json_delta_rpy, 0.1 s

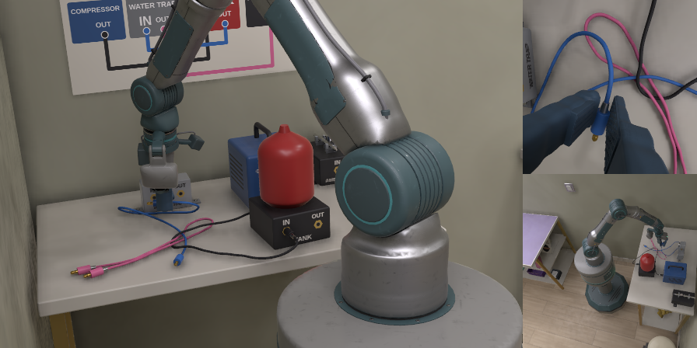R 445 420 71, 18 7 -98, -97 -12 -19, 13. Base. Camera -913 107 606, 94 8 -33, 6 -100 -5

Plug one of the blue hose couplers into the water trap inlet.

{"arm": {"position": {"x": 6.2, "y": 2.6, "z": 0.2}, "rotation": {"roll": 0.2, "pitch": -1.6, "yaw": -6.0}, "grip": 0.00}}
